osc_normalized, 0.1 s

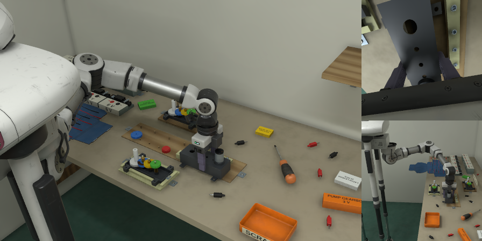R 712 -197 39, -2 -1 -100, 99 -14 -1, 59. Camera -229 -677 892, 72 44 -55, 49 -87 -6

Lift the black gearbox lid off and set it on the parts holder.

[0.000, -0.001, -0.014, 0.000, 0.000, 0.000, 0.04]
